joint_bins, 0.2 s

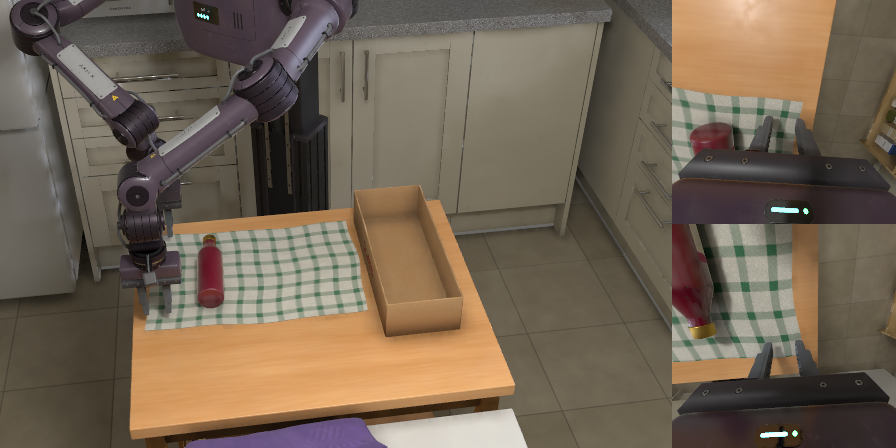R joints 78 17 -117 98 -61 -16 -46, 367 -43 37, 0 0 -100, 58 -81 0, 32. L joints 80 8 -119 54 -59 9 -4, 563 98 37, 0 0 -100, 58 -81 0, 32. Torso joints 870. Base. Camera 1571 1046 1265, -70 -38 -61, -48 88 0

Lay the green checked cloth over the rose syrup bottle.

126 125 123 123 134 128 125 74 123 124 126 119 131 130 125 74 127 128 128 128
